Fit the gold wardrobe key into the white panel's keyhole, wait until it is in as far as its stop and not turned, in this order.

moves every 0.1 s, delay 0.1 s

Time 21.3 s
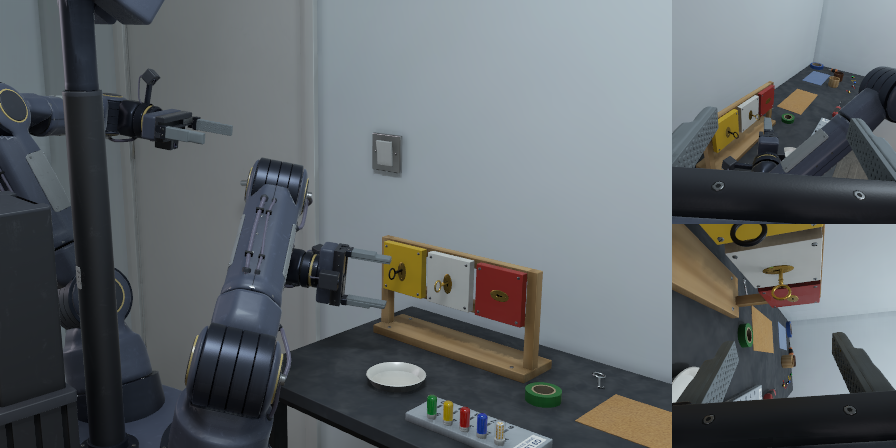C514 R523621635597511479509401492080e475566587 L443553653594513469469499405110e359538598

hold
hold
hold
hold
hold
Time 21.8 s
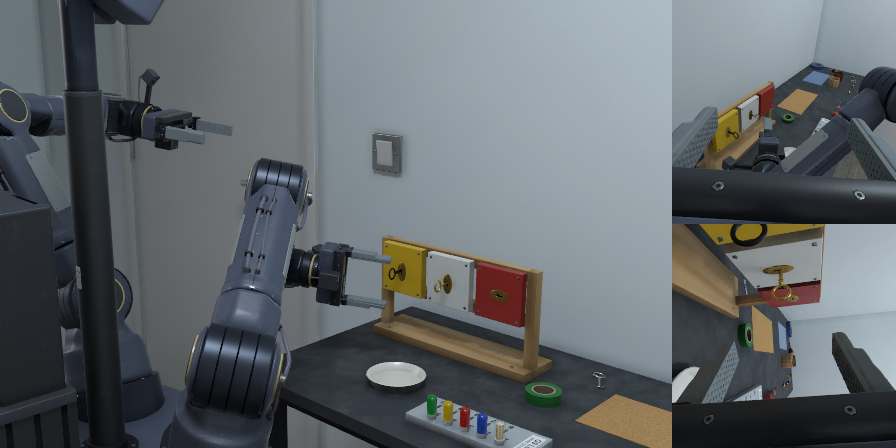C514 R523621635597511479509401492080e475566587 L443553653594513469469499405110e359538598

hold
hold
hold
hold
hold
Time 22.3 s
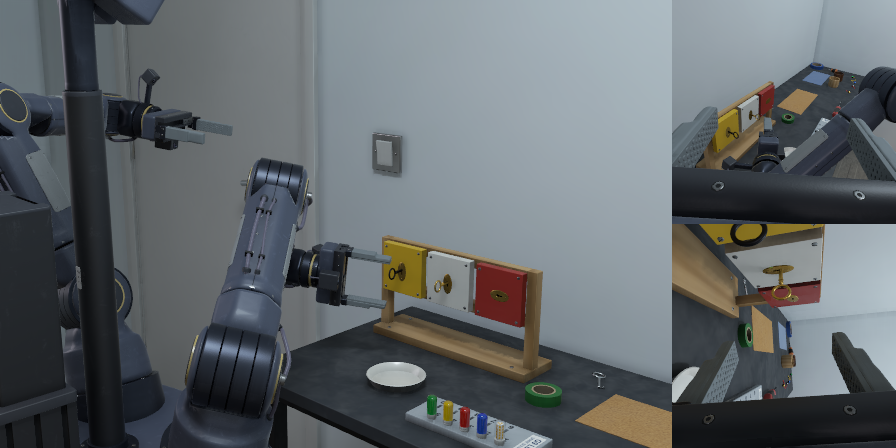C514 R523621635597511479509401492080e475566587 L443553653594513469469499405110e359538598

hold
hold
hold
hold
hold
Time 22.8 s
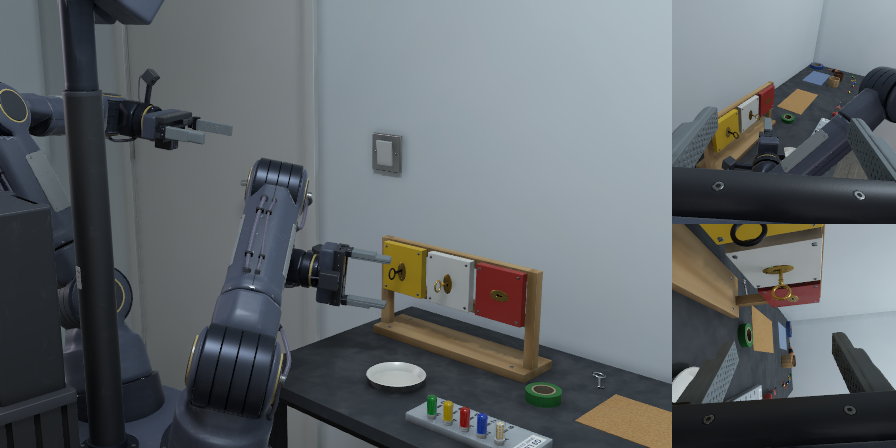C514 R523621635597511479509401492080e475566587 L443553653594513469469499405110e359538598

done
